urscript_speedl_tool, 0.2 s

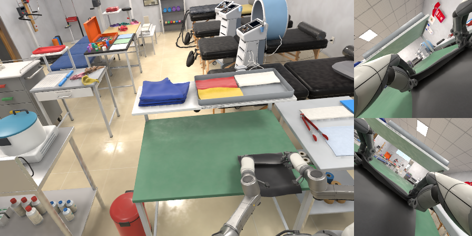R 503 993 907, -12 78 62, -14 -63 76, 0, tips 18 46 133, 27 59 137, 6 64 133, -12 59 131. L 300 992 903, 10 78 62, -13 63 -77, 0, tips 19 -51 132, 25 -66 135, 6 -65 133, -11 -63 131. Base. Camera 1028, -6 57 82, 99 10 0

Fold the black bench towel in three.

speedl(in_tool([0.000, 0.000, 0.000, 0.00, 0.00, 0.00]), a=5) # right
rq_move(165) # right
set_thumb([-0.013, -0.104, 0.015]) # right
set_index([0.004, 0.084, 0.007]) # right
set_middle([0.000, 0.033, 0.004]) # right
set_ring([0.000, 0.045, 0.000]) # right
speedl(in_tool([0.000, 0.000, 0.000, 0.00, 0.00, 0.00]), a=5) # left
rq_move(170) # left
set_thumb([-0.012, 0.103, 0.015]) # left
set_index([0.004, -0.058, 0.010]) # left
set_middle([0.002, -0.037, 0.008]) # left
set_ring([0.000, -0.026, -0.001]) # left
set_base([0.000, 0.000, 0.00])
